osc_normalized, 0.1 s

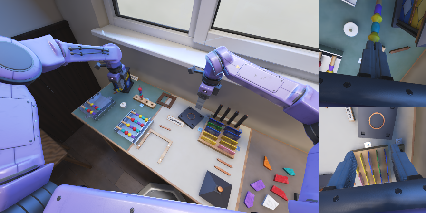R 521 -140 182, -1 0 -100, 91 -42 -1, 60. L 626 294 136, 11 5 -99, 98 -19 10, 1. Base. Head 7 52. Camera 125 10 624, 61 8 -79, 12 -99 0

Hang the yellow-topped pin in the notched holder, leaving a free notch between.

[0.000, 0.000, 0.000, 0.000, 0.000, 0.000, -0.27, -0.010, 0.031, -0.017, 0.106, -0.020, -0.018, 0.99, 0.000, 0.000, 0.000, 0.000, 0.000]
